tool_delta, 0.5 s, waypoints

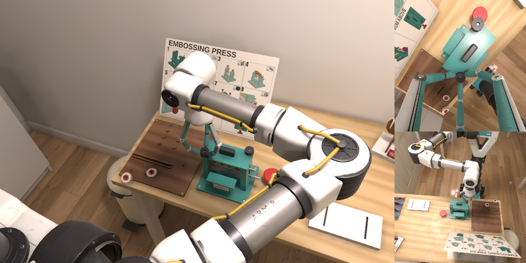R -49 782 613, 0 100 0, -26 0 -96, 27, tips 0 -20 198, 17 10 198, -17 10 198. Base. Camera 936, -7 75 66, 100 9 0

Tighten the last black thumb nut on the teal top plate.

R500500507500500385508t500497501i504502501m496502501 B500500500
